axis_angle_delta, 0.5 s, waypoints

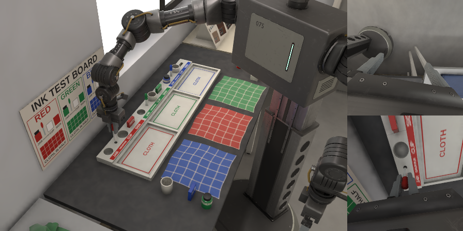R 570 -391 106, 0 0 -100, -51 86 0, 15. L 328 401 222, 0 0 -100, 94 33 0, 110. Base. Camera 955 609 1075, -44 -62 -65, -82 57 0

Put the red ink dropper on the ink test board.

right position: 0.0 0.1 -1.0; gripper: 1.3
left position: 0.0 0.0 0.0
base: 0.0 0.0 0.1
